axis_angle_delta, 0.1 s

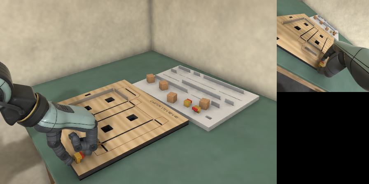R 453 -99 37, 0 0 -100, 98 -20 0, 15, tips 20 33 149, 20 81 150, 9 52 81, -13 49 73. Base. Camera 239 -535 447, 61 63 -48, 70 -71 -5

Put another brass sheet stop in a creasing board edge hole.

position: 0.4 -0.1 1.7; gripper: 1.5; thumb: 0.0 -0.1 0.0; index: 0.0 -0.1 0.0; middle: -0.1 -0.1 0.6; ring: 0.0 -0.1 0.6
base: 0.0 0.0 0.0
